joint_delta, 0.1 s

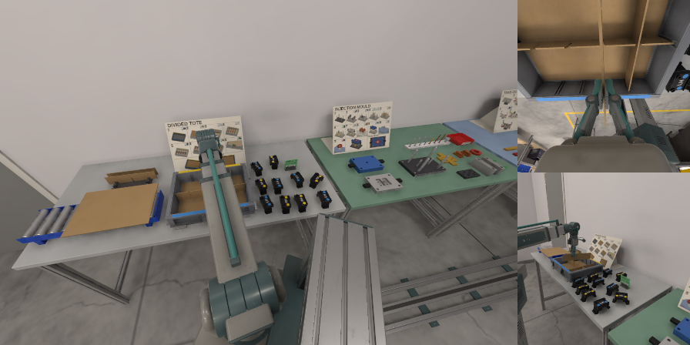R joints 53 98 47 36 1 -104 7, 364 -407 148, -5 9 -99, -86 -50 0, 2. Torso joints 656. Base. Camera -19 93 799, 23 -67 -70, -95 -32 0

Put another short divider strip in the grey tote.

R500496500500500505499498 B500500500
